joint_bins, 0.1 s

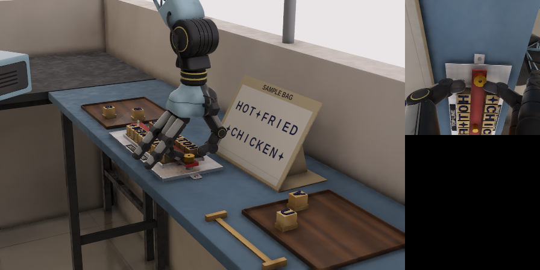R joints 4 56 -50 125 74 41 104, 413 -367 35, -2 1 -100, -84 53 2, 34, tips 0 -26 158, 30 122 159, 0 31 162, -30 125 157. Torso joints 556. Camera -700 -1039 535, 82 47 -33, 50 -87 0

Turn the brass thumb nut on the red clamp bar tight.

129 125 130 135 133 124 120 43 128 128 128 128 128 128 128 127 127 128 128 128 128
